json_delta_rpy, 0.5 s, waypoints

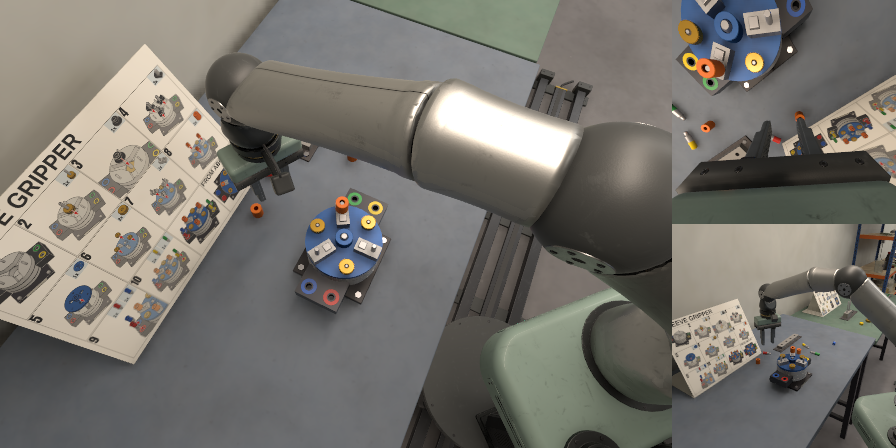R 478 458 130, -1 -1 -100, -23 97 0, 35. Base. Camera 155 464 686, 37 -14 -92, -34 -94 1

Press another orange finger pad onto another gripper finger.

{"arm": {"position": {"x": 26.3, "y": 41.5, "z": -70.7}, "rotation": {"roll": 0.6, "pitch": -0.3, "yaw": 18.8}, "grip": 0.36}, "base": {"forward": 0.1, "left": -0.1, "turn_left": 0.0}}
